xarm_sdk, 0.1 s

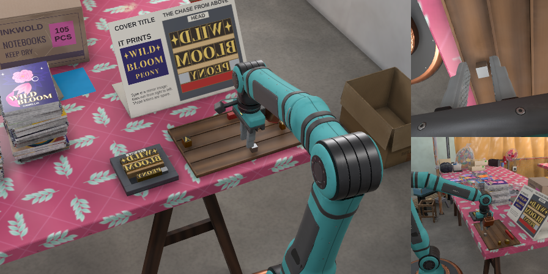R 449 -39 59, 0 1 -100, 100 2 0, 27. Camera -857 647 1378, 69 -29 -66, -40 -92 -1
arm.set_servo_cartesian([449.2, -39.3, 59.0, 180.0, -0.6, 91.0])
arm.set_gripper_position(211)

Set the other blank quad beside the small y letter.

arm.set_servo_cartesian([448.4, -59.3, 56.0, 179.9, 0.1, 91.1])
